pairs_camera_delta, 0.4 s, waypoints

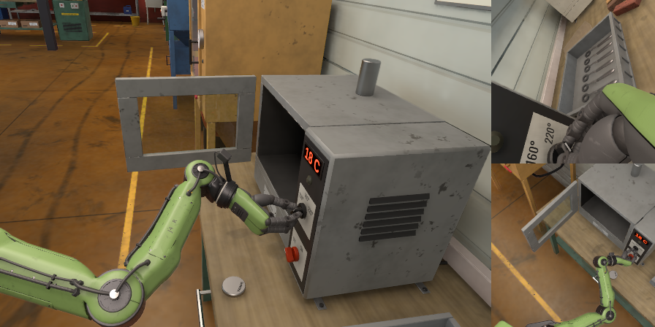R 105 108 755, 92 3 39, 24 75 -62, 3, tips 19 37 124, 22 58 125, 7 53 124, -10 43 56. Camera 684, 5 -87 -48

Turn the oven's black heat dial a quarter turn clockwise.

position x=+1 y=+0 z=+0 rotation rx=-7.2 ry=-2.3 rz=-2.9 grip=-3 thumb thumb_x=+3 thumb_y=+33 thumb_z=-17 index index_x=-2 index_y=-19 index_z=-8 middle middle_x=-2 middle_y=-17 middle_z=-10 ring ring_x=+0 ring_y=+0 ring_z=+0
